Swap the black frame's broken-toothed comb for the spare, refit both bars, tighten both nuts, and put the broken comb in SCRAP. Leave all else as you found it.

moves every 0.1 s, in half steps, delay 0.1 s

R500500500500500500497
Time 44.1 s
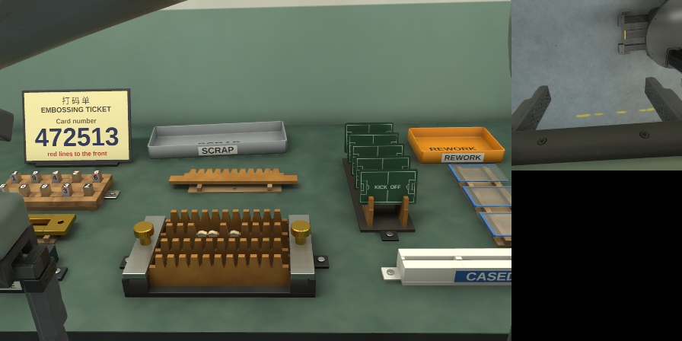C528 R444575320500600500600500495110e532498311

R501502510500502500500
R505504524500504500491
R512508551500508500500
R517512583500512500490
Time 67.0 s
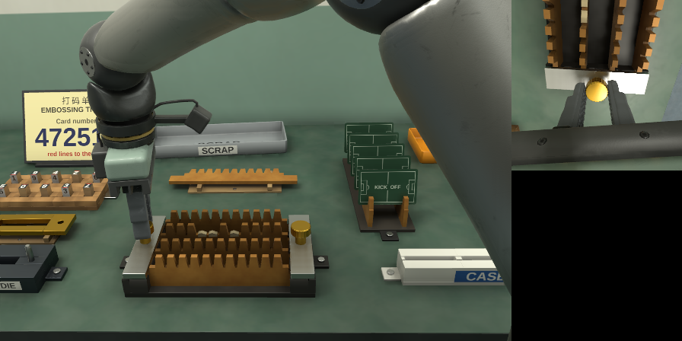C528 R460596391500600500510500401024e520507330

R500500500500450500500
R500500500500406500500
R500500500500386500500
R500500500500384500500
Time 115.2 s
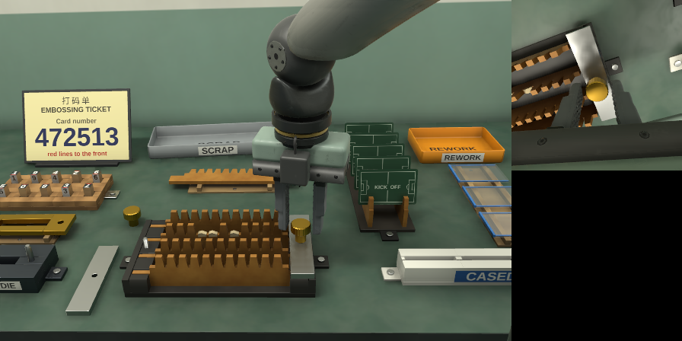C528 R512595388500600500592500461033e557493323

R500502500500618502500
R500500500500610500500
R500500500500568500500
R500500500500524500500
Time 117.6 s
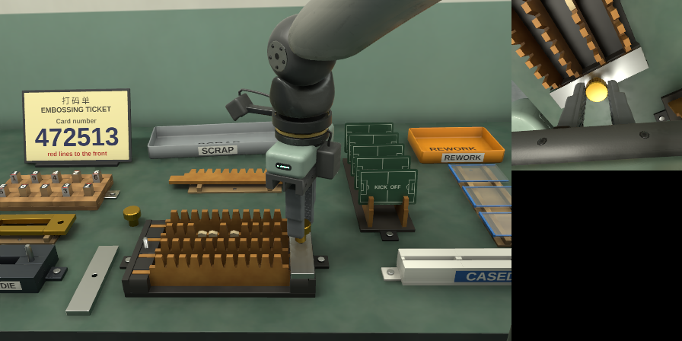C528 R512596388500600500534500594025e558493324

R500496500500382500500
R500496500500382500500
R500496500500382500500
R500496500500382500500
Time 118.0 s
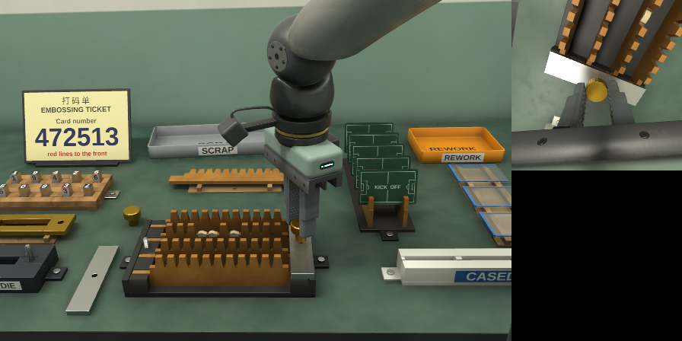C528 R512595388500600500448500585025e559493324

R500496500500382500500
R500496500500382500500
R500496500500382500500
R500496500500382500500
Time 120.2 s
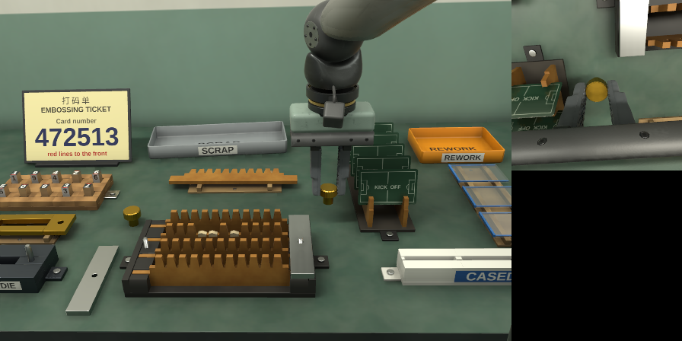C528 R524598412500600499400500504025e561498341

R500528498
R500512500
R500504500500500500515
hold
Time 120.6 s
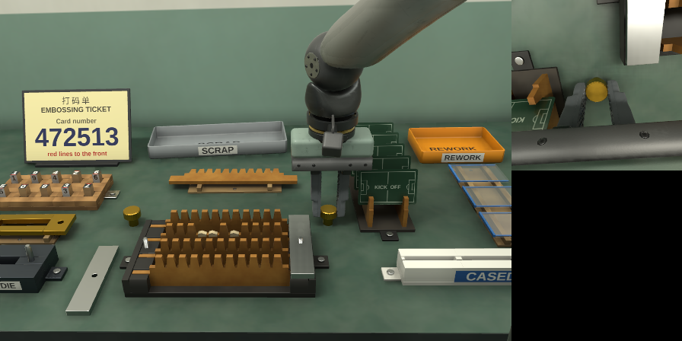C528 R524606412500600500400500505025e561499344

hold
hold
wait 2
R500484500
R500466498
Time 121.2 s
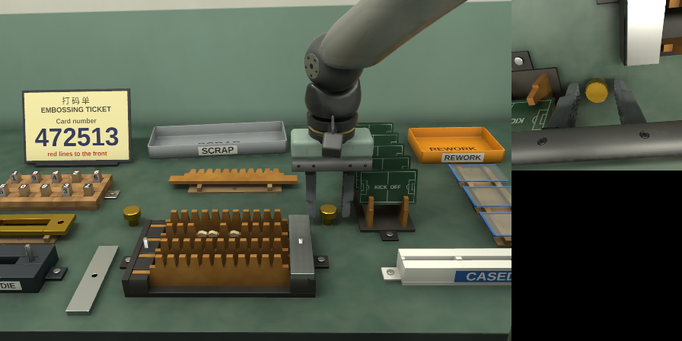C528 R524606412500600500400500505040e561499344

R492446487
R483440470
R467456439
R454480415
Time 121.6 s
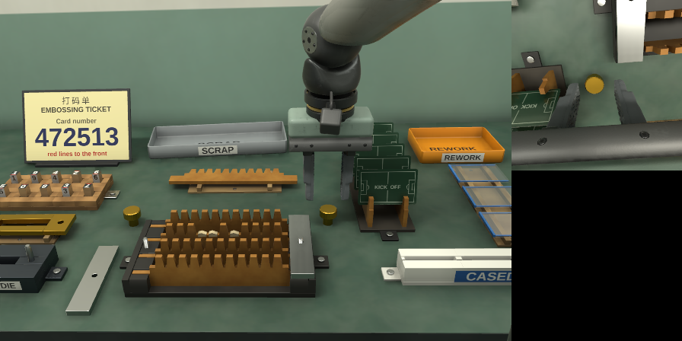C528 R522595409500600500400500505040e561497337

R452496411
R462506426
R477526452
R488542479
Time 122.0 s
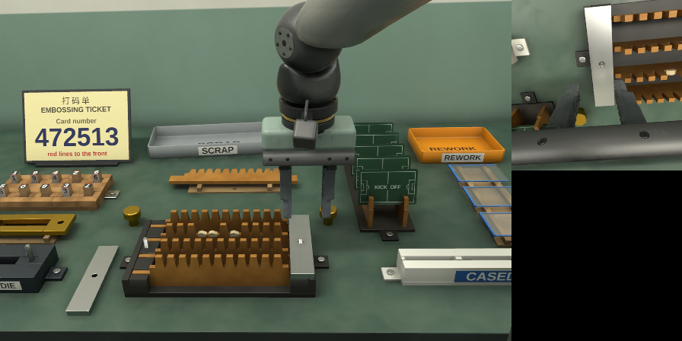C528 R513593391500600501400500505040e560493325

R495542494
R500530498
R500516500
R500506500500500500460
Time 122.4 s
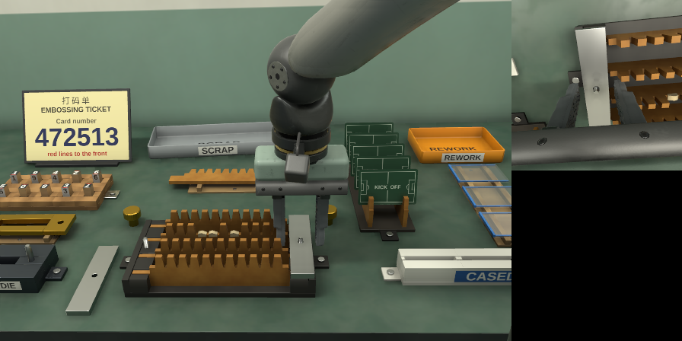C528 R512601388500600500400500505040e559494328

hold
hold
hold
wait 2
R500484502
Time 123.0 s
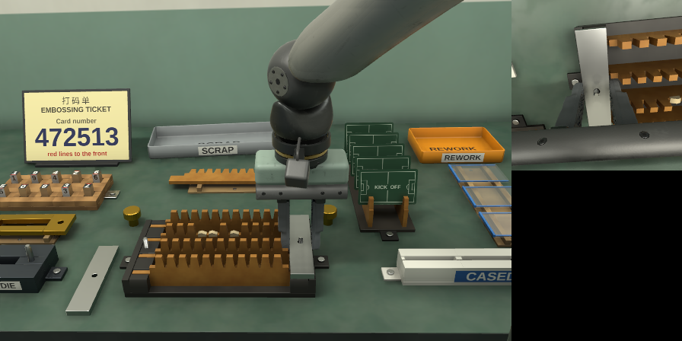C528 R512602388500600500400500505028e559494328

R500468500
R506456497
R513454492
R538468478
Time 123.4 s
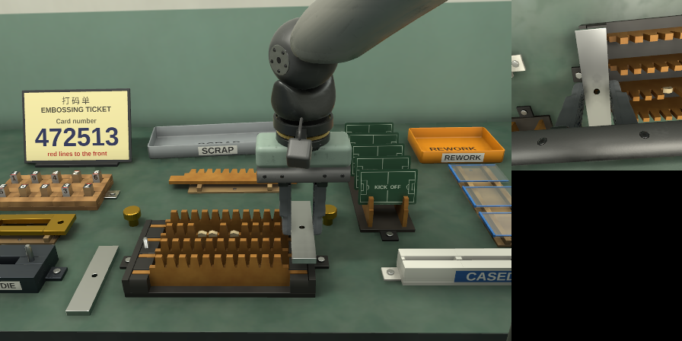C528 R512595388500600500400500505028e559493325

R562490465
R566518464
R553546470
R532566482
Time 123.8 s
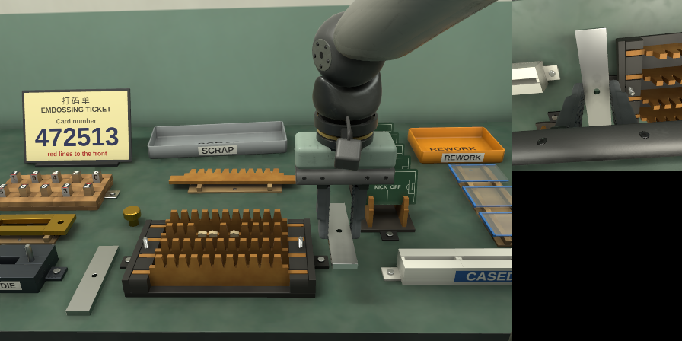C528 R524595381500600500400500505028e562492312

R511570493
R500554500
R498532500
R500514500
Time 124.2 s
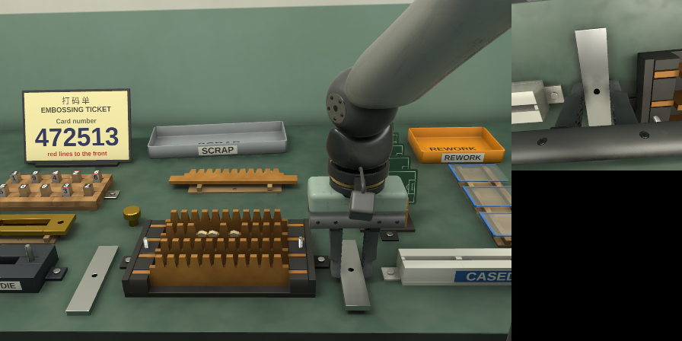C528 R527608380500600500400500505028e562492318

R500504498500500500513
hold
hold
hold
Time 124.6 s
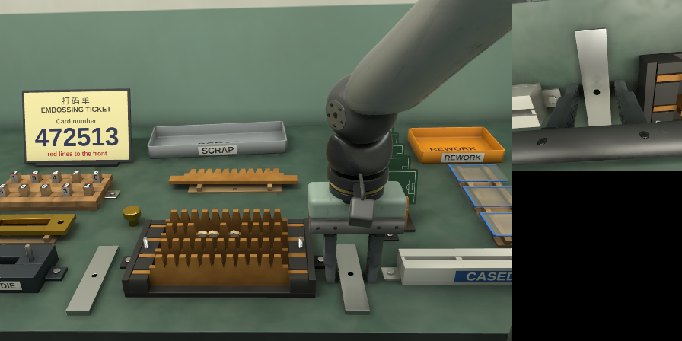C528 R527609379500600500400500505041e561492319

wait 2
R500484502
R500466502
R498442500500502500500
R492424503500508500497
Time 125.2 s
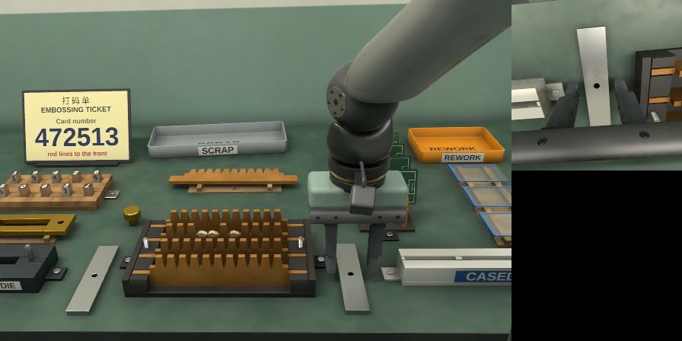C528 R527604380500600500400500505041e562492317

R475434509500528500500
R454458517498550500495
R432482524498572500500
R421494529500588500495
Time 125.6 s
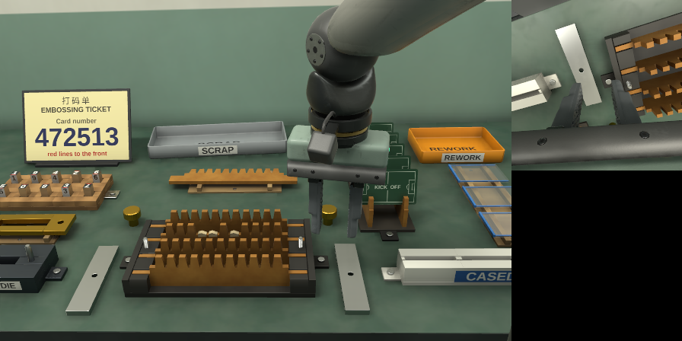C528 R520592382500600500406500533033e562492312

R413500532500596500500
R411502530500598500495
R411502530500598500500
R417500529500594502497
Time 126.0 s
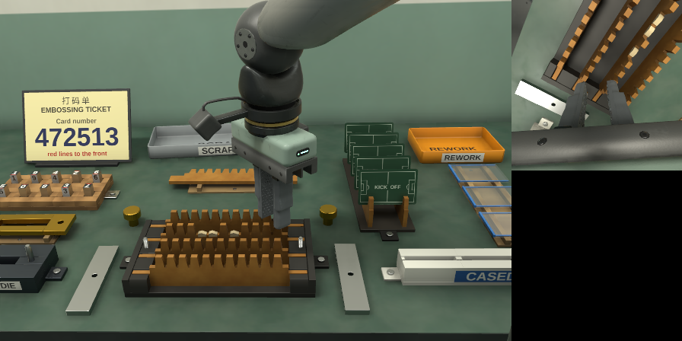C528 R500592389500600500451500587023e557494328

R430504526502578502500
R448510518502558500500
R471530511500534500500
R489548505500516500500
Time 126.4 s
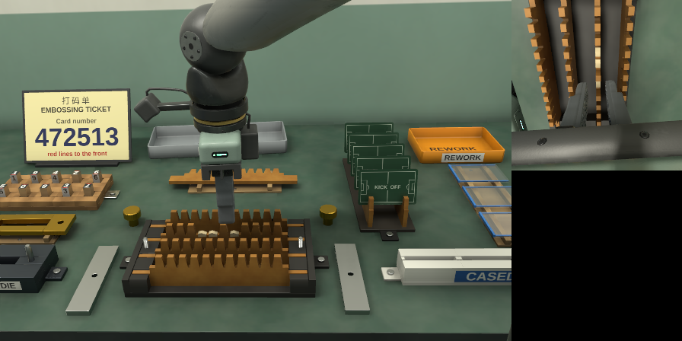C528 R487594394500600500501500600020e550498338

R496546502
R498532498
R500514500
R500504500500500502480
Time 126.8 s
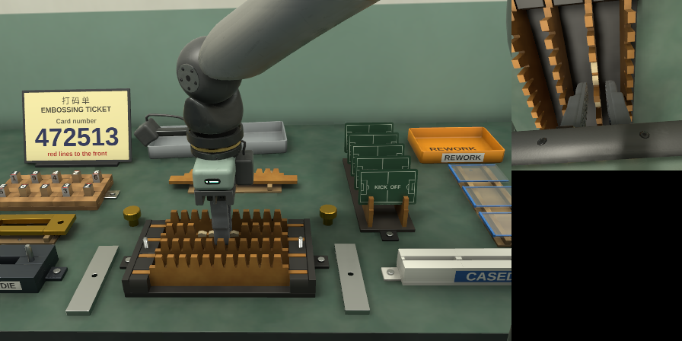C528 R486602394501600500505500600020e547501343

hold
hold
hold
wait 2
R500482500
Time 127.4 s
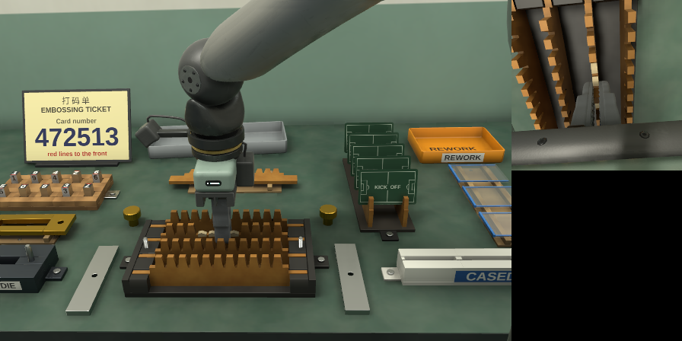C528 R486602394500600500505500600005e547501343

R500462500
R500444500
R500436504
R503446526
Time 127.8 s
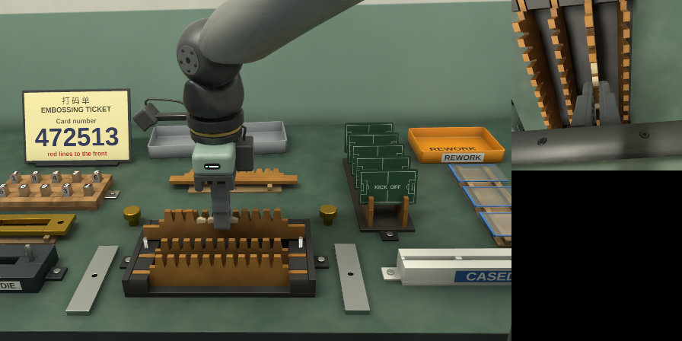C528 R486595394500600500505500600005e549499340

R504464552
R504484588
R504500610
R505530596
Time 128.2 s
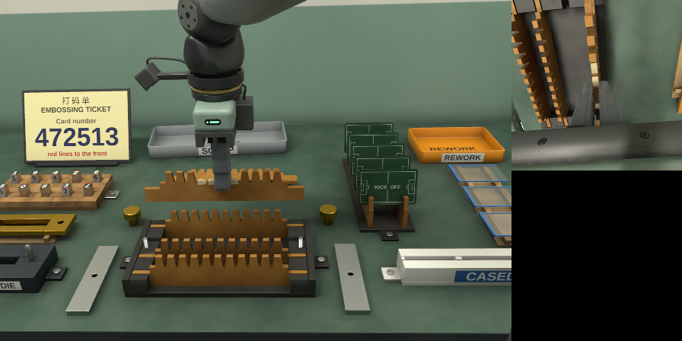C528 R486586405500600500505500600005e548501345

R505554564
R502568532
R499572510
R500552500
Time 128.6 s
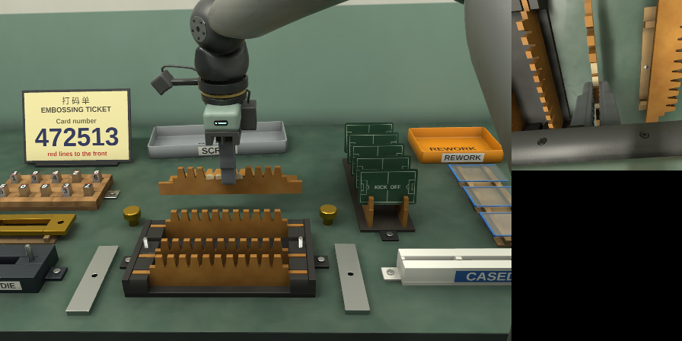C528 R487597421500600500505500600005e545509357

R500530500
R500512498
R500504498500500500518
hold
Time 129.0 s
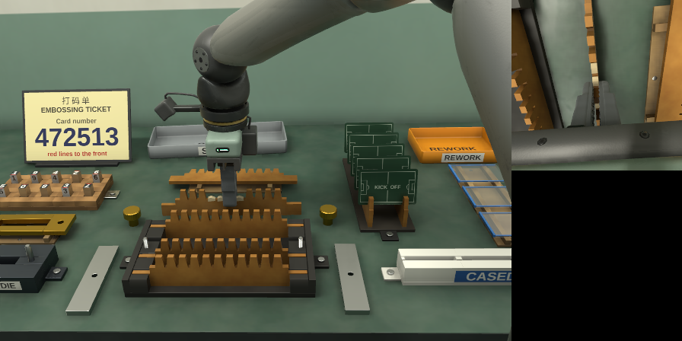C528 R487604421500600500505500600006e544510359

hold
hold
hold
hold
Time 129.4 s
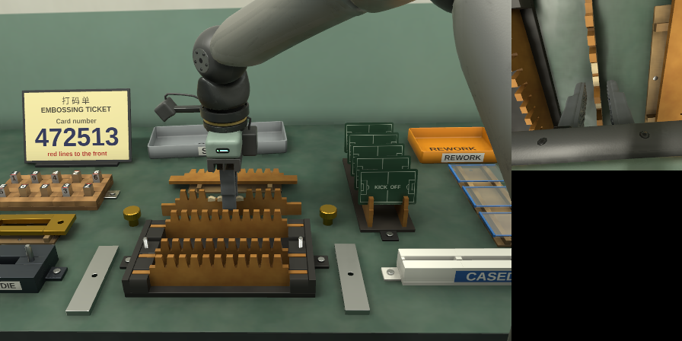C528 R487605421500600500505500600023e544510359

hold
hold
hold
hold
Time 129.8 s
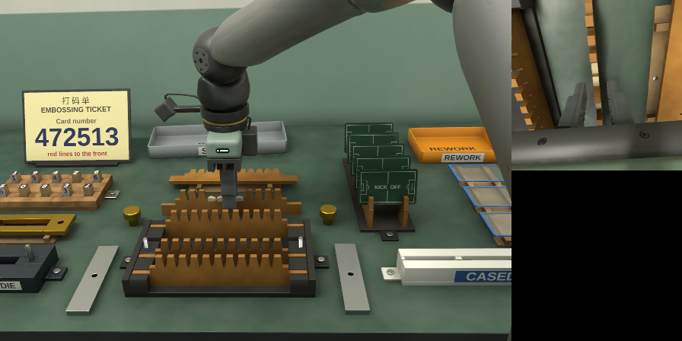C528 R487605421500600500505500600023e544510359

R500484500
R500464502500500500504
R499448510
R500446522500500500517
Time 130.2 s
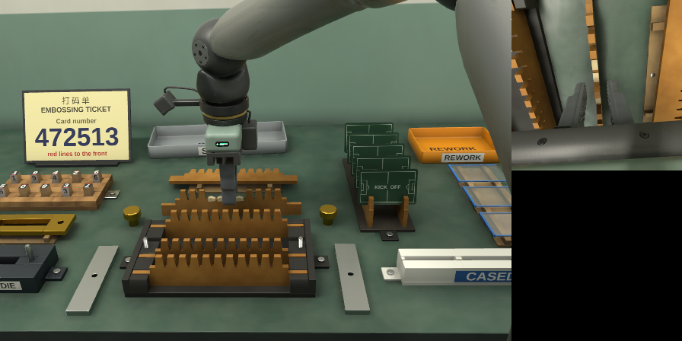C528 R487601421500600500505500600027e545510358

R502464554
R501486584500502500516
R501504597
R502508588
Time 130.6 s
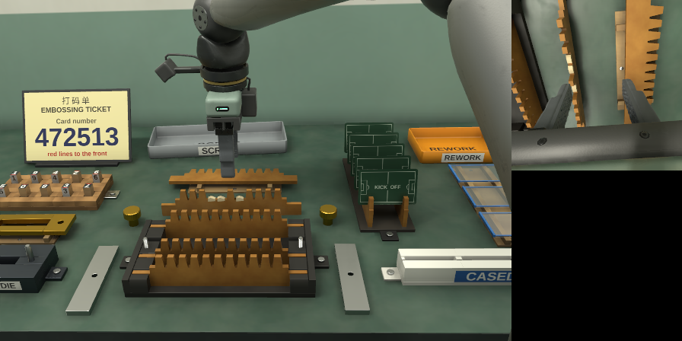C528 R487593432500600500506500600060e543514364

R503520560
R501528528
R499518508
R498506502500502500503
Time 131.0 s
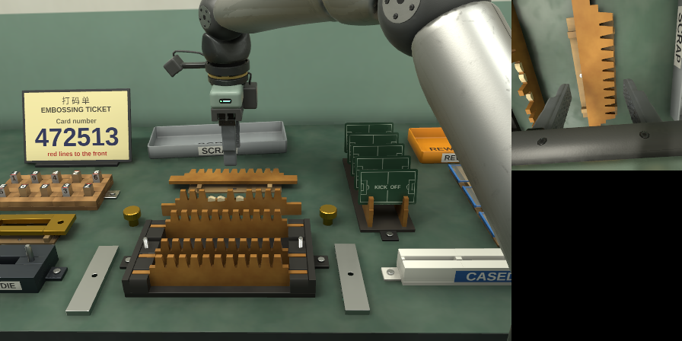C528 R488597445500600500506500600060e540523373

hold
hold
hold
hold
R500510500
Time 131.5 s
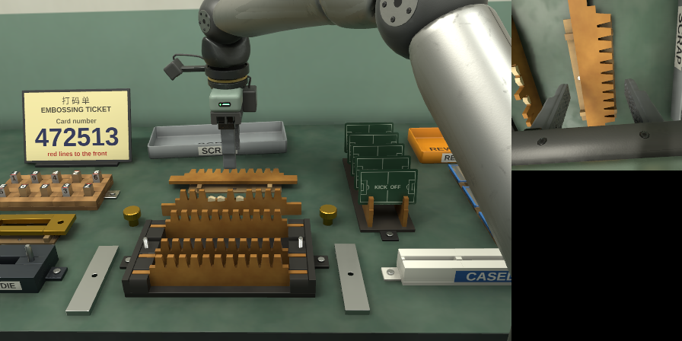C528 R488597446500600500507500600063e540524373

R502522500
R502534500
R500538500
R500534500
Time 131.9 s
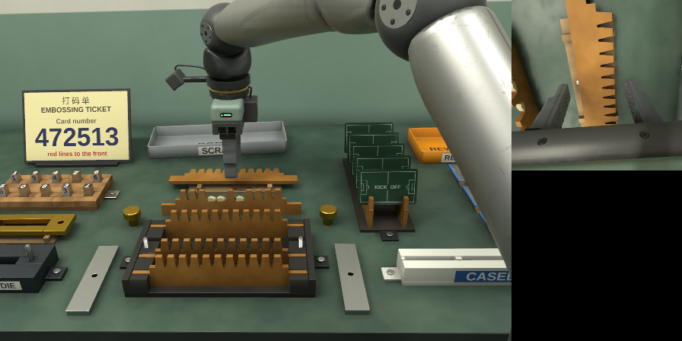C528 R488603446500600500507500600063e540524374

R500526498
R500514500
hold
hold
